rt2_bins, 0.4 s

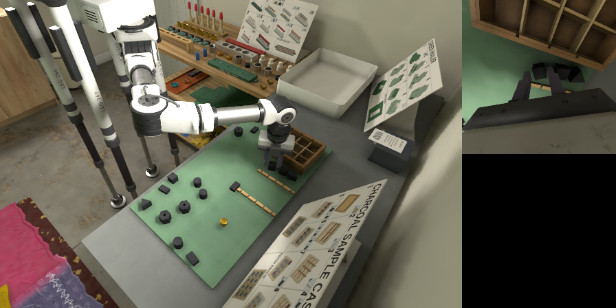R 776 32 841, 0 0 -100, 93 37 0, 33. Base. Camera 995 -563 1526, -38 58 -72, 82 56 2

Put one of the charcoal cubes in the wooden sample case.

0 128 128 131 128 128 128 201 128 128 128
